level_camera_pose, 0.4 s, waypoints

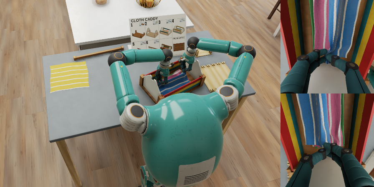R 352 1132 1151, -3 100 3, -56 -4 83, 0, tips 0 1 143, 12 -2 145, -12 1 145. L 187 1142 1044, -2 100 3, 56 4 -83, 0, tips 0 5 142, 12 -8 146, -12 -8 146. Base. Camera 2090, 4 77 64, 100 -5 0
R588783538497600503444496583000t500500500i500500500m500500500 L547785511498600503556504417000t500500500i500500500m500500500 B500500500

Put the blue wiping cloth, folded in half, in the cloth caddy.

R585786542496600504443495582000t500517489i500486492m500484491 L544789515497600505557506418000t500485491i500516492m500517491
